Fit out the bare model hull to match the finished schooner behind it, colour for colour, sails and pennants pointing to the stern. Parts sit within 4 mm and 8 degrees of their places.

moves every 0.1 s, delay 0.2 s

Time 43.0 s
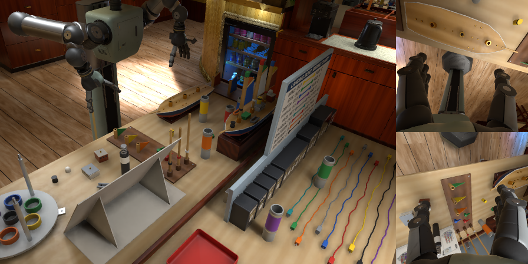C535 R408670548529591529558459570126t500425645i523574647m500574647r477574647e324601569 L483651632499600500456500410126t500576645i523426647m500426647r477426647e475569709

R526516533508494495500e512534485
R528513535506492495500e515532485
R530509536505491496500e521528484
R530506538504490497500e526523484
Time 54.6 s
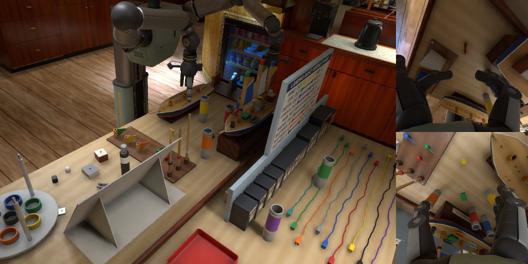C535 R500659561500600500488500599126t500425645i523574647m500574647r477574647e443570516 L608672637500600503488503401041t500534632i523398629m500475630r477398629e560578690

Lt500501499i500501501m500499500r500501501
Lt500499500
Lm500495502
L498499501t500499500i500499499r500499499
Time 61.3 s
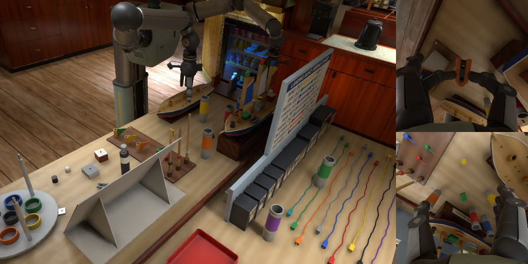C535 R500658561500600500488500599126t500425645i523574647m500574647r477574647e443570516 L609674638501600509492509401020t500520628i523422645m500483629r477422645e562583688

R499499501 L499498501
R499496501e502497500 L498495501e500498497
R499489501e502491500 L498489501e500492497
R499483501e502484500 L499483501e500485496
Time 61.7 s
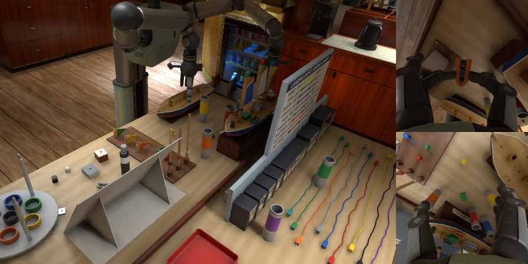C535 R500659561500600500488500599126t500425645i523574647m500574647r477574647e443570516 L610674638501600509492509401020t500520628i523422645m500483629r477422645e562583688

R499477501e501479500 L499477501t500495499m500511493e500481496
R499473501e501477501 L499473501e499478496
R499474501e501478501 L499474501e499479496
R499479501e502480500 L499478501e500481496
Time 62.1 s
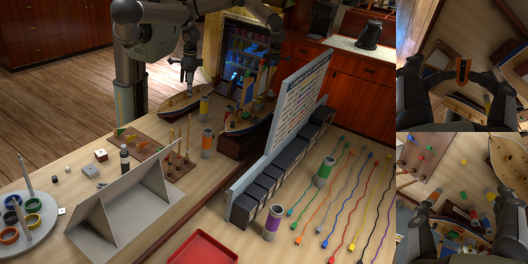C535 R500652561500600500488500599126t500425645i523574647m500574647r477574647e443564516 L609667638501600509492509401020t500520628i523422645m500483629r477422645e562576688

R499481501e503481500 L499481501t500494497m500504501e501483496
R499480501e503481500 L499481501t500495498m500501503e500482496
R499499501e503499500 L499499501t500495498m500501503e501501497
Re502509500 Lt500495499m500503500e500511497
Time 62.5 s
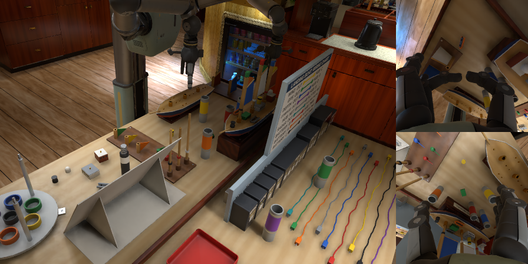C535 R500642561500600500488500599126t500425645i523574647m500574647r477574647e442554516 L609658639501600509492509401005t500516627i523422645m500493624r477422645e562567688

Lt500496499m500504499
Lt500496499m500504499
Lt500497500m500503500
hold
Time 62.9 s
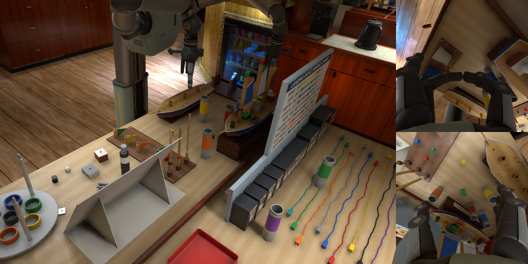C535 R500642561500600500488500599126t500425645i523574647m500574647r477574647e442554516 L609658639501600509492509401000t500511626i523422645m500494626r477422645e562567688

Lt500504503i500480488m500493504r500475484
hold
Li500481488
Li500489492
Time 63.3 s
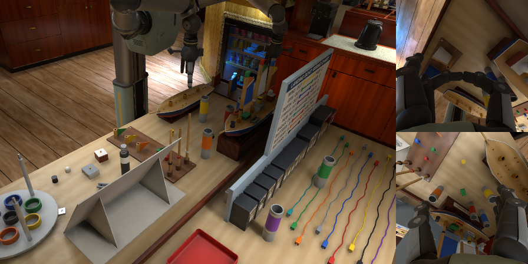C535 R500642561500600500488500599126t500425645i523574647m500574647r477574647e442554516 L609657639501600509492509401000t500510627i523419643m500494628r477418643e562567688

Li500494495
hold
L501498509499495500500t500504500m500496500
L504496521499488500500t500507500i500497497m500493500e500496512
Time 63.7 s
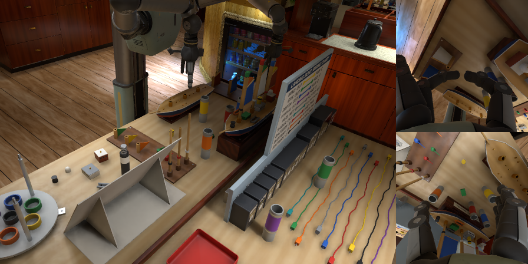C535 R500642561500600500488500599126t500425645i523574647m500574647r477574647e442554516 L609658638501600509492509401007t500513629i523398630m500488630r477398630e562567688

L507494532498482500500t500510501m500490501e499494520
L508493540498477500500t500512500i500496496m500489500
L509493544498474500500t500512501m500489500
L510493546498474499500
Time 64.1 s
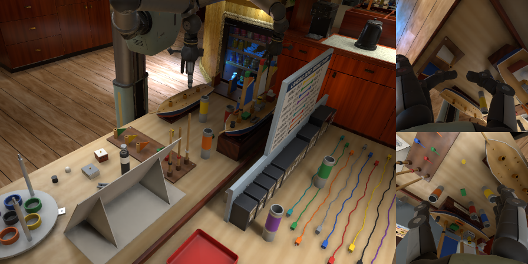C535 R500642561500600500488500599126t500425645i523574647m500574647r477574647e442554516 L611656644500600508504508400015t500517629i523400632m500484630r477398629e562565694

L510493545498474499500
L510492545498473499500t500502500
L509493543498474499500t500501499
L509496541498476498500
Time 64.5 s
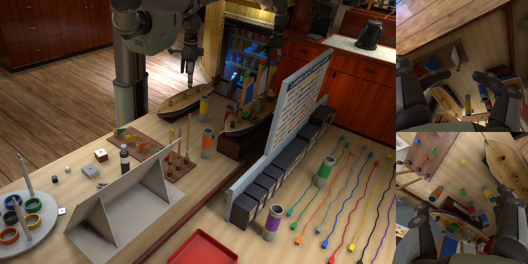C535 R500642561500600500488500599126t500425645i523574647m500574647r477574647e442555516 L616653665498600503546504411039t500529630i523400632m500472630r477398629e561566710

L508502535499480498500
L505509525500486499500
L502509513500492499500
R499500499 L500504504
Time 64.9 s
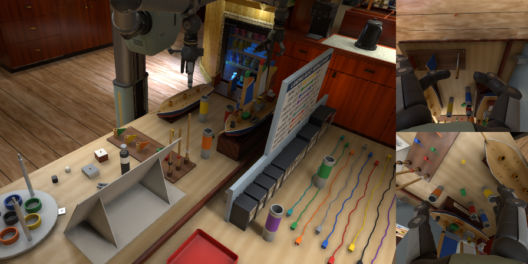C535 R500642561500600500488500599126t500425645i523574647m500574647r477574647e442555516 L620652683500600500575500433040t500530629i523400632m500472630r477398629e559569722

L498500500
hold
hold
hold
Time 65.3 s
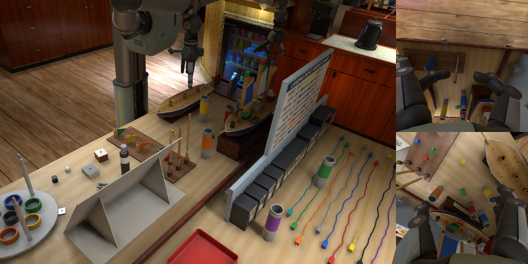C535 R500642561500600500488500599126t500425645i523574647m500574647r477574647e442555516 L622655686500600500579500439040t500530629i523400632m500472630r477398629e559571725

hold
L498499499
hold
hold
L499498502501500500500
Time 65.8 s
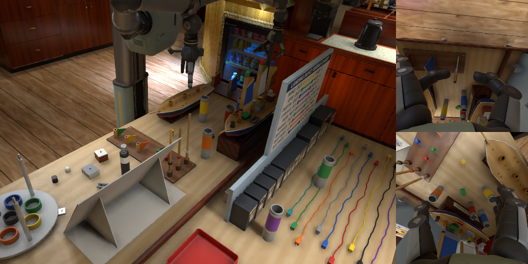C535 R500642561500600500488500599126t500425645i523574647m500574647r477574647e442555516 L621655686500600500579500439040t500530629i523400632m500472630r477398629e559571725

L505498509504500497500
L512498516508500493500
L516496522512500491500e500493492
L519493526514500489500e500490490
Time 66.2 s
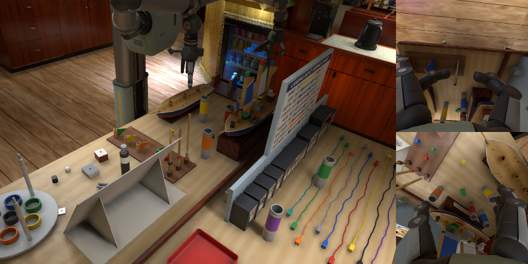C535 R500642561500600500488500599126t500425645i523574647m500574647r477574647e442555516 L622655688502600503579500439040t500530629i523400632m500472630r477398629e559570725

L520490527515500488500e500493491
L520488528515500488500
L520485527515500488500
L520483526515500487500
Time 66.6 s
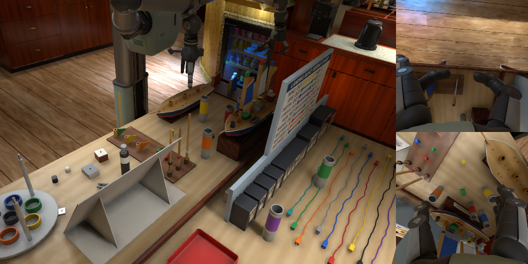C535 R500642561500600500488500599126t500425645i523574647m500574647r477574647e442555516 L632652701519595524579500439040t500530629i523400632m500472630r477398629e558567722

L517482524515500488500
L515482521514500489500
L512483517511500491500
L509486513509500493500
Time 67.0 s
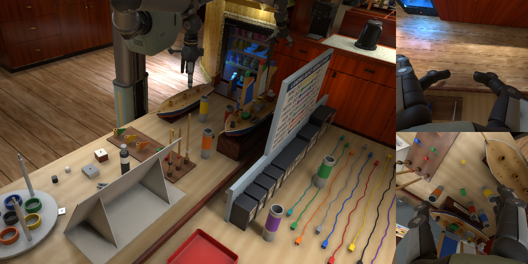C535 R500642561500600500488500599126t500425645i523574647m500574647r477574647e442555516 L641645712534583544579500439040t500530629i523400632m500472630r477398629e558565720

L504491507505500496500
L500496502502500498500
hold
hold
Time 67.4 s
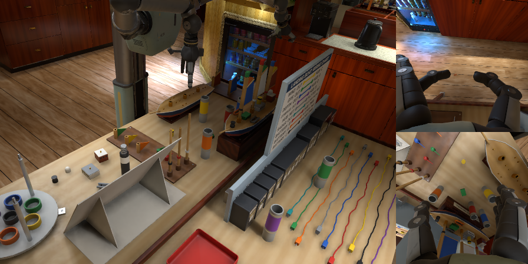C535 R500642561500600500488500599126t500425645i523574647m500574647r477574647e442555516 L645640717541575552579500439040t500530629i523400632m500472630r477398629e558564718

R484500500e487495500 L488502489498500502500
R470500500e474496499 L479504479496501503500
R471499500e477501497 L477502478496501503500
R481499501e493514492 L480501481496501503500
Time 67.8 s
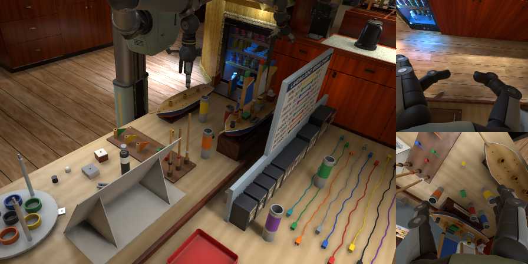C535 R498642561500600500488500599126t500425645i523574647m500574647r477574647e440554516 L644641715540576552579500439040t500530629i523400632m500472630r477398629e558563718

R492499500e508532484 L484502483497501503500
R498500499e511529487 L486504484497501503500
L488503486497501503500
L492501493
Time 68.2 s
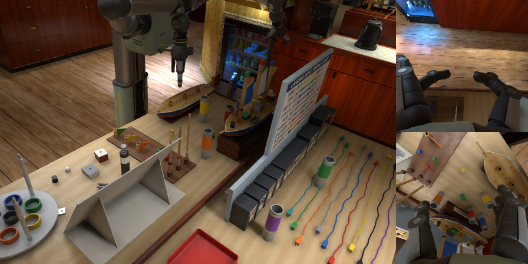C535 R489642561501600500488500599126t500425645i523574647m500574647r477574647e435560512 L634642706538580546578500437040t500530629i523400632m500472630r477398629e557562719

hold
hold
hold
R499500500
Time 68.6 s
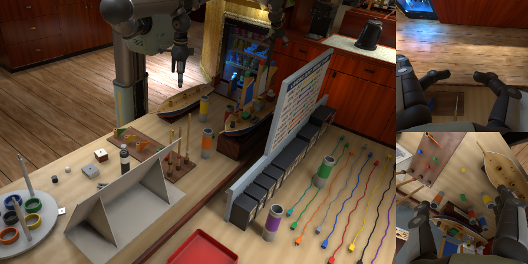C535 R489642561500600500488500599126t500425645i523574647m500574647r477574647e436563511 L632643702536582544577500436040t500530629i523400632m500472630r477398629e557562719

hold
L500499500
hold
hold
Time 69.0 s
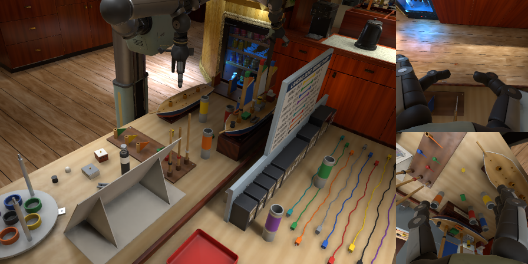C535 R489642561500600500488500599126t500425645i523574647m500574647r477574647e436563511 L632643702536582544577500436040t500530629i523400632m500472630r477398629e557562719

L489501490498500501500
L480504479496501503500e499495495
L473505471494501505500e499493493
L468505466493501505500e498490491
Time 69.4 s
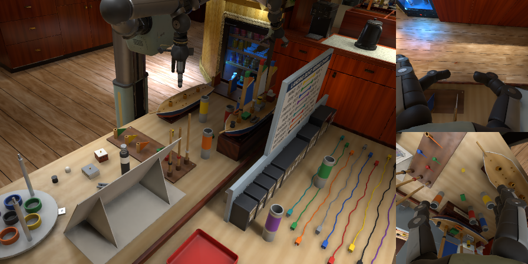C535 R489642561500600500488500599126t500425645i523574647m500574647r477574647e436563511 L630644699535583543577500436040t500530629i523400632m500472630r477398629e557562719

L466505464493502506500e497489489
L466505464493502506500e498493490
L466506464493502506500e499493489
L466506464493502507500e498491487
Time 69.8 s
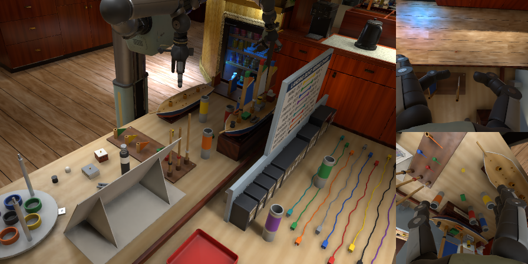C535 R489642561500600500488500599126t500425645i523574647m500574647r477574647e436563511 L618646686530589535576500435040t500530629i523400632m500472630r477398629e555557716

L466506464493502507500e500495488
L466507464493501507500e502500490
L466507464493501507500
L466507464493502507500
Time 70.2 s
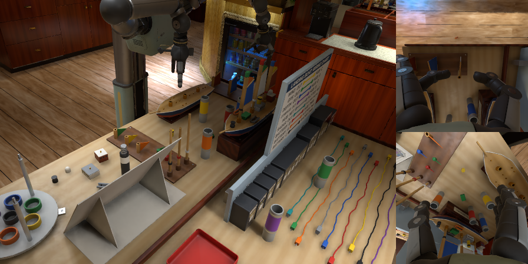C535 R489642561500600500488500599126t500425645i523574647m500574647r477574647e436563511 L602649668522595524574500432040t500530629i523400632m500472630r477398629e555554712

L467506465493502507500
L467506465493502506500
L467506464493502506500e504504487
L466507465493502507500e504505486
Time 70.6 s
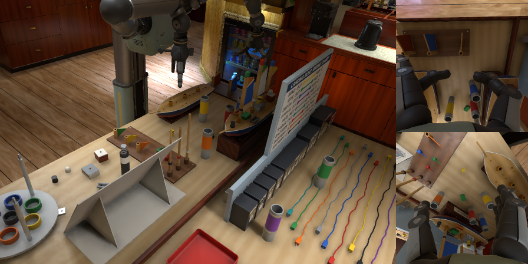C535 R489642561500600500488500599126t500425645i523574647m500574647r477574647e436563511 L588653652513598514572500431040t500530629i523400632m500472630r477398629e556555708

L468508466493502507500e505507486
L471510469494501506500e505509486
L478515478495501505500
L486517487497501503500e508517493
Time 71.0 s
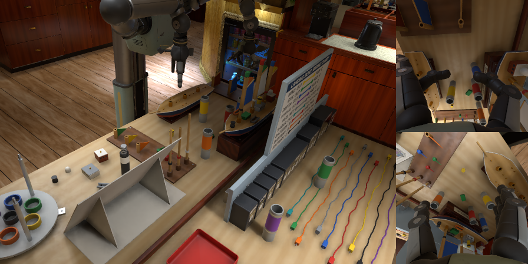C535 R489642561500600500488500599126t500425645i523574647m500574647r477574647e436563511 L573656636504600504570500429040t500530629i523400632m500472630r477398629e558557703

L493510494
hold
L500499501499500500500
hold
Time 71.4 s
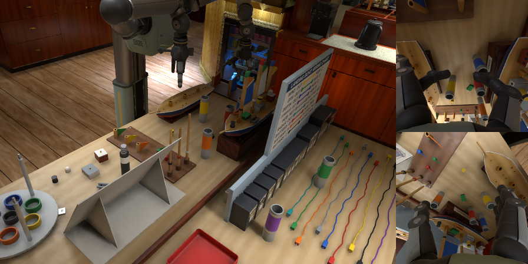C535 R489642561500600500488500599126t500425645i523574647m500574647r477574647e436563511 L568662630501600501570500428040t500530629i523400632m500472630r477398629e560562699

hold
L499500501 B498504498
B493510496
B488518492
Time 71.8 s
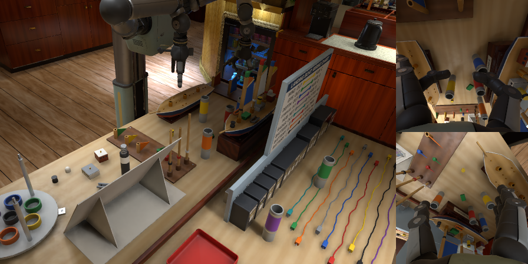C535 R489642561500600500488500599126t500425645i523574647m500574647r477574647e436563511 L568662630501600500569500428040t500530629i523400632m500472630r477398629e560562699

B483526489
B479533486
B475539484
B472544482
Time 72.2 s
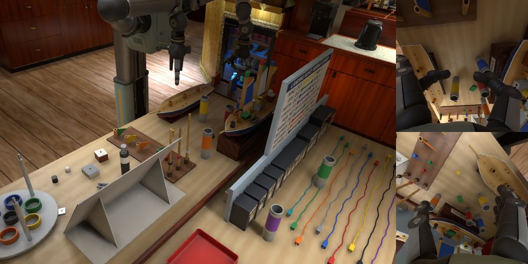C535 R486642567500600501490499599126t500425645i523574647m500574647r477574647e432563520 L567662635500600500568500427040t500530629i523400632m500472630r477398629e561563706

B470548480
B468552478
B465556476
B464557476
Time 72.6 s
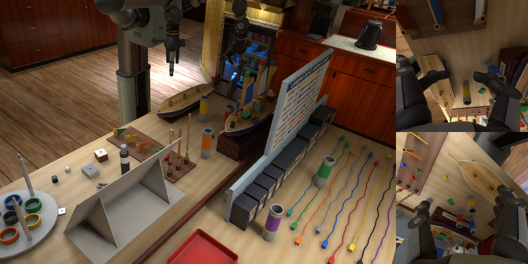C535 R478642591500600500496500600126t500425645i523574647m500574647r477574647e422563542 L563662653501600500563500422040t500530629i523400632m500472630r477398629e561563721

B463559476
B463559476
B464558475
B466555476
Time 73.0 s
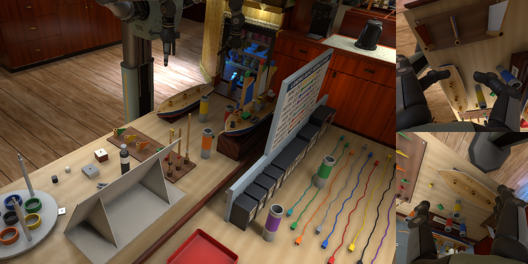C535 R471642618500600500504500600126t500425645i523574647m500574647r477574647e412563573 L560662674501600500557500418040t500530629i523400632m500472630r477398629e563563741

B467552478
B469549480
L499499501 B473544482
B476538484
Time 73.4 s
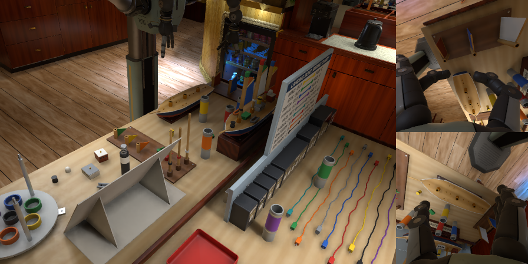C535 R466642644500600500511500599126t500425645i523574647m500574647r477574647e404563604 L559662693500600500551500414040t500530629i523400632m500472630r477398629e567563760

B479532486
B484525489
B489518492
B493511495
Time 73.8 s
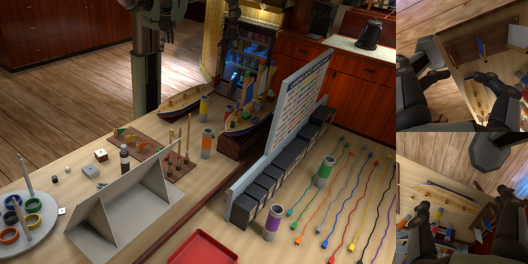C535 R464642662500600500515500599126t500425645i523574647m500574647r477574647e399563626 L559662707500600500547499412040t500530629i523400632m500472630r477398629e570563774

B497505498
B499504498
B499509495
B498516491
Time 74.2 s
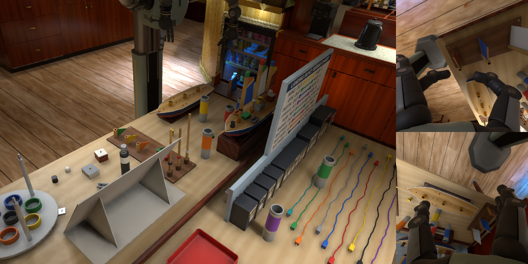C535 R464642666500600500517500599126t500425645i523574647m500574647r477574647e398563633 L560662710500600500546500411040t500530629i523400632m500472630r477398629e571563778

B497523488
B496529485
B495535482
B495540479
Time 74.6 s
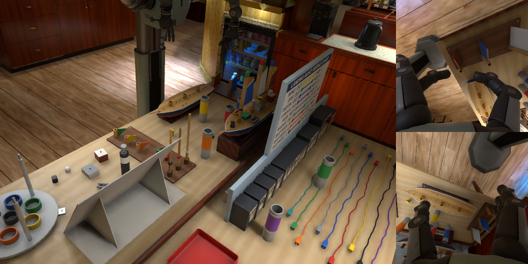C535 R465642671500600501520499598126t500425645i523574647m500574647r477574647e399563639 L562662712501600500543500410040t500530629i523400632m500472630r477398629e576563781

B494544477
B494549474
B494554471
B493558469
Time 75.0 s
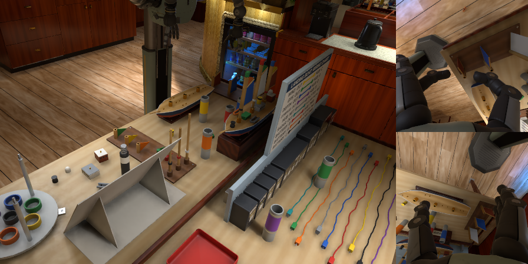C535 R469642685500600500526499597126t500425645i523574647m500574647r477574647e401563656 L569662719501600500537500407040t500530629i523400632m500472630r477398629e586563786

B492562467
B492565466
B493567464
B492569463
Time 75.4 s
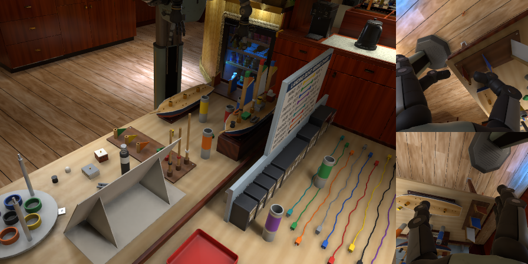C535 R477642704500600500535500594126t500425645i523574647m500574647r477574647e406563681 L580662728500600500528500404040t500530629i523400632m500472630r477398629e602563793

B492571462
B492572462
B492573461
B492573461
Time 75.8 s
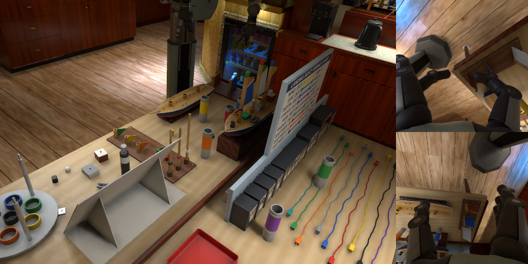C535 R488642724500600500546500589126t500425645i523574647m500574647r477574647e415563709 L593662737500600500517500401040t500530629i523400632m500472630r477398629e623563798

B492572462
B492571463
B492568464
B492566465
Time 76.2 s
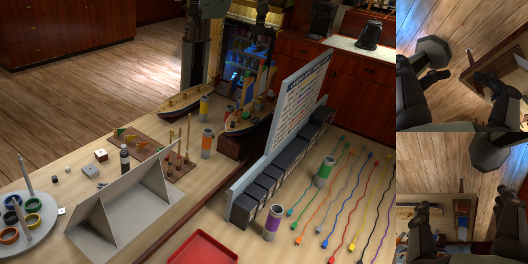C535 R501642742500600500555500584126t500425645i523574647m500574647r477574647e428563738 L606662744500600500507500400040t500530629i523400632m500472630r477398629e645563802

B492563467
B493561468
B493557469
B494552472
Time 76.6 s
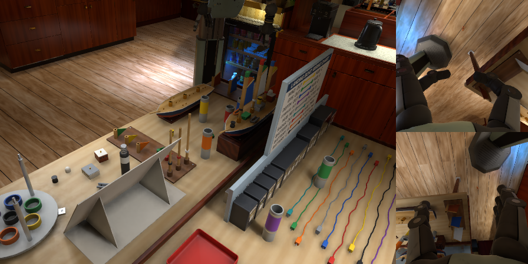C535 R518642761500600500564500577126t500425645i523574647m500574647r477574647e443563763 L622662750500600500495500400040t500530629i523400632m500472630r477398629e665563804

B494548475
B495543477
B495537480
B496531483
